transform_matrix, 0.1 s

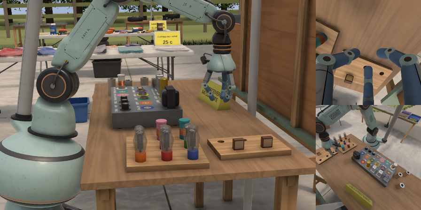R 433 -273 137, -1 1 -100, 89 -45 -1, 35, tips 0 -26 147, 22 13 147, -22 13 146. Base. Camera -421 -1279 459, 50 83 -26, 85 -52 -2
matrix: 0.449 0.894 -0.009 0.433 0.894 -0.448 0.009 -0.273 0.005 -0.012 -1.000 0.137; gripper: 0.035; thumb: 0.000 -0.026 0.147; index: 0.022 0.013 0.147; middle: -0.022 0.013 0.146
base: 0.000 0.000 0.000

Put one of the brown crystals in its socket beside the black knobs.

matrix: 0.435 0.900 -0.007 0.434 0.900 -0.435 0.004 -0.324 0.001 -0.008 -1.000 0.128; gripper: 0.036; index: 0.023 0.013 0.146; middle: -0.023 0.013 0.147
